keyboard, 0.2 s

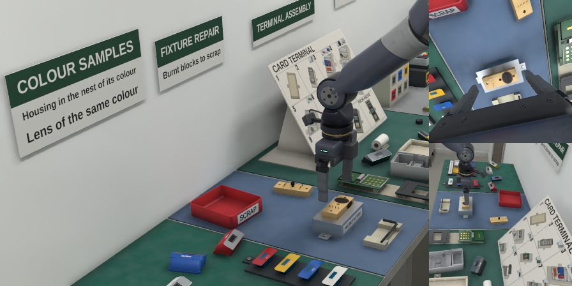R 219 699 1438, -2 100 2, 58 0 81, 105. Base. Camera 792, -3 37 93, 100 7 0

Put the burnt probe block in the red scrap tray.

> d3 f15 s6 q1
